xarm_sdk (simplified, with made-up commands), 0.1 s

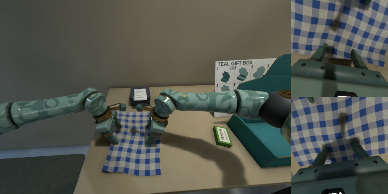R 509 -17 16, 1 29 -96, 100 -2 0, 75. L 510 130 16, -1 -29 -96, -100 2 1, 75. Base. Head 0 38. Camera 203 0 472, 79 0 -61, 0 -100 0
right.set_servo_cartesian([509.1, -16.7, 16.4, 179.7, -16.9, 89.0])
right.set_gripper_position(578)
left.set_servo_cartesian([510.3, 130.3, 16.3, 179.5, -16.8, -90.8])
left.set_gripper_position(576)
base.move(0.0, 0.0, 0.0)
head.move(0.0, 37.8)

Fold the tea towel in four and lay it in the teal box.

right.set_servo_cartesian([508.5, -16.8, 8.6, 179.7, -16.9, 89.0])
left.set_servo_cartesian([509.6, 130.4, 9.0, 179.5, -16.8, -90.7])
left.set_gripper_position(577)
base.move(-0.1, 0.0, 0.0)
